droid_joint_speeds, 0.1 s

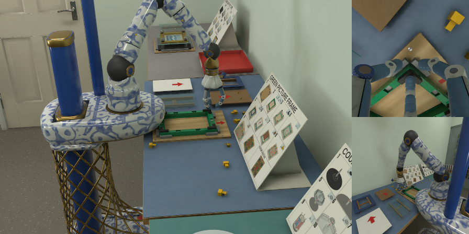R joints -50 38 -45 119 41 40 53, 447 94 56, 0 -1 -100, 27 -96 1, 30, tips 0 -23 146, 20 12 146, -20 11 149. Torso joints 588. Base. Camera 201 -1684 901, 4 89 -45, 100 -7 -4

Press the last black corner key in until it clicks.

[-0.18, -0.17, -0.20, -0.05, -0.24, 0.20, 0.22, 0.72, 0.000, 0.000, 0.000, 0.000, 0.000, 0.000, -0.011, 0.002, -0.007, 0.002, 0.000, 0.000, 0.00]
